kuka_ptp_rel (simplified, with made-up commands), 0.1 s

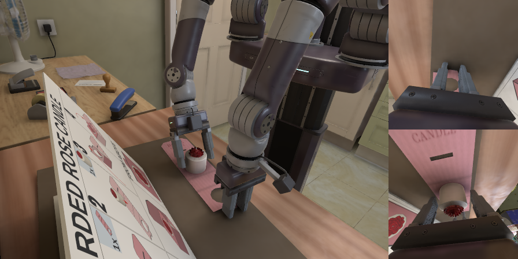R joints -9 36 58 66 77 27 -138, 465 -27 44, 14 48 -87, -96 27 0, 78. L joints -7 64 8 82 -1 26 -98, 511 136 29, -1 0 -100, 96 -26 -1, 28. Torso joints 912. Base. Camera 849 313 434, -64 -58 -51, -70 72 5

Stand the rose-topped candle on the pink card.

R: PTP_REL {A1 1.12, A2 -0.28, A3 -0.85, A4 2.06, A5 0.34, A6 -0.34, A7 -1.78}
R: GRIP(80.5)
L: PTP_REL {A1 -0.02, A2 -0.35, A3 0.92, A4 -0.63, A5 -0.01, A6 0.06, A7 0.03}
L: GRIP(25.2)
